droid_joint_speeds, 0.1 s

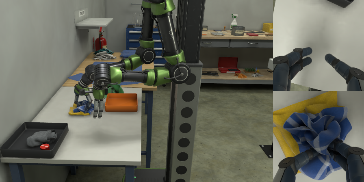R joints -24 -4 87 -20 -48 -147, 468 -79 24, -1 1 -100, -100 1 1, 4, tips 0 -3 141, 12 18 145, -12 18 145. L joints 14 -25 123 42 -91 90, 336 207 133, 12 0 -99, 24 -97 3, 26, tips 0 22 146, 12 -22 147, -12 -21 147. Torso joints 760. Base. Camera 141 1305 686, 0 -93 -37, -100 -1 1

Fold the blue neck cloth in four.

[0.00, -0.01, 0.01, 0.00, 0.00, 0.00, 0.55, 0.000, -0.162, 0.011, 0.000, 0.121, 0.006, 0.000, 0.125, 0.005, 0.00, -0.01, 0.01, 0.00, 0.00, 0.00, 0.79, 0.000, 0.000, 0.000, 0.000, 0.000, 0.000, 0.000, 0.000, 0.000, 0.000, 0.000, 0.000, 0.00]
